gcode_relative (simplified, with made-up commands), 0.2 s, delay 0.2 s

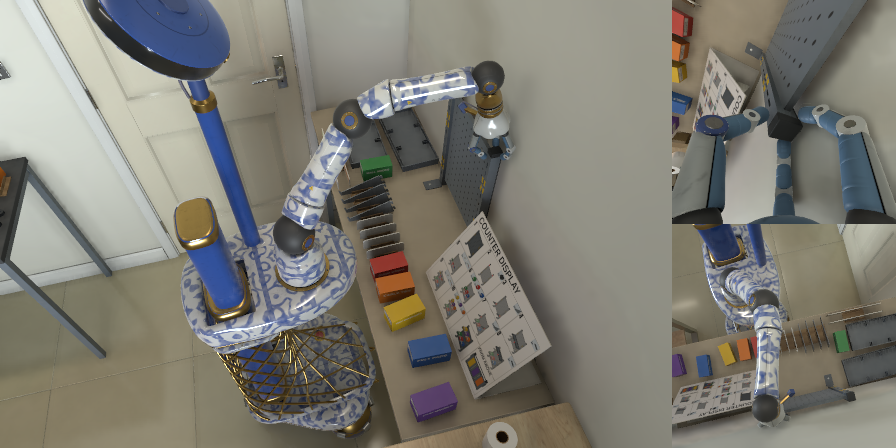R 627 5 1231, 23 -3 -97, 97 -9 23, 39, tips 0 -28 146, 24 14 146, -25 14 146. Base. Camera 7 -838 2217, 12 60 -79, 95 -29 -8

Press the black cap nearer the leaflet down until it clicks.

G91 G1 X1.6 Y-0.8 Z12.7 A0.3 B0.2 C0.0 S43.9
M100 (index) 1.1 0.2 0.1
M100 (middle) -0.7 0.3 1.0
